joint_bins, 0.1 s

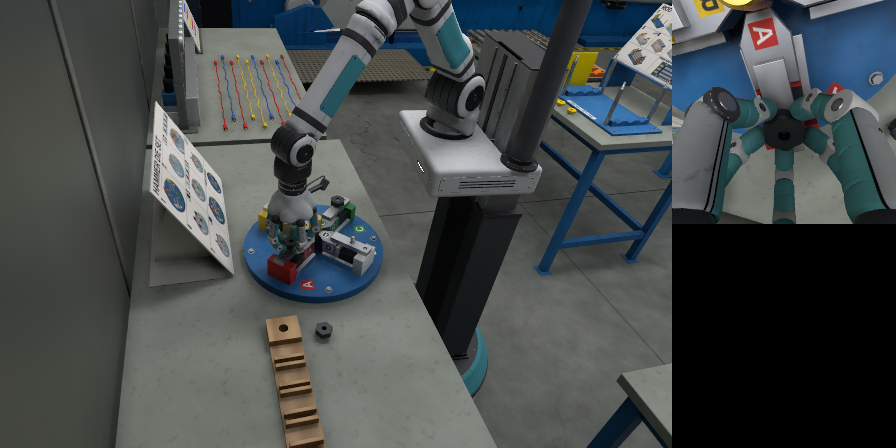R joints -31 32 107 0 41 -41, 501 267 110, 0 -1 -100, 30 95 -1, 32, tips 0 -24 146, 22 -8 146, 15 19 146, -14 20 146, -22 -7 146. Torso joints 748. Base. Camera 593 1102 835, -18 -76 -62, -98 16 8

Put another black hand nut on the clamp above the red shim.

128 129 128 128 128 166 27 128 128 128 128 128 128 128 128 128 128 128 128 128 128 128 128 128 128 128
